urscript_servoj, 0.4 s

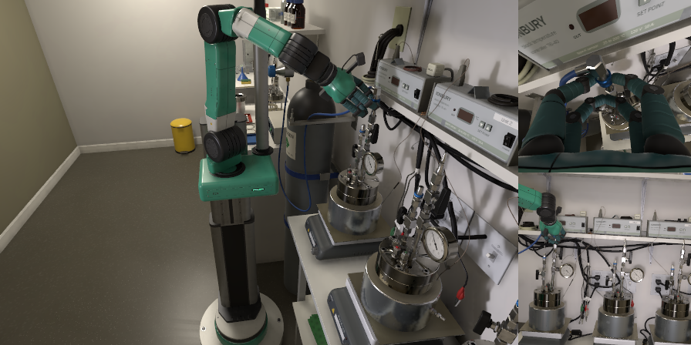R joints -36 -1 108 58 53 24, 313 398 511, -4 81 -58, 95 -14 -27, 16, tips 18 -16 146, 18 16 145, -18 5 144, -18 -4 145. Torso joints 929. Camera 1080 4 792, -85 10 -51, 13 99 -3
servoj([-0.6306, -0.0236, 1.8870, 1.0140, 0.9334, 0.4230])
rq_move(223)
set_thumb([0.018, -0.016, 0.146])
set_index([0.018, 0.016, 0.145])
set_middle([-0.018, 0.005, 0.144])
set_ring([-0.018, -0.004, 0.145])
set_torso([0.929])

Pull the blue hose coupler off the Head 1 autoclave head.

servoj([-0.6220, -0.0331, 1.8479, 0.9901, 0.9678, 0.4693])
rq_move(252)
set_thumb([0.018, 0.028, 0.110])
set_index([0.018, -0.040, 0.092])
set_middle([-0.018, -0.046, 0.088])
set_ring([-0.018, 0.047, 0.086])
